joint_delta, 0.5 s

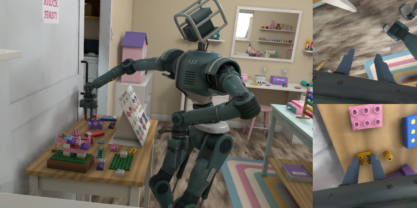R joints 73 61 -118 41 -60 57 -86, 426 -625 19, 0 0 -100, -85 52 0, 26. L joints 68 66 -104 128 -120 70 4, 299 255 58, 0 1 -100, -90 -43 -1, 44. Torso joints 425. Base. Camera 1039 1290 638, -49 -83 -24, -87 49 8

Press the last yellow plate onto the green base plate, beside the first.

R547529489552464514531475 L500501500500500500500500 B500500500
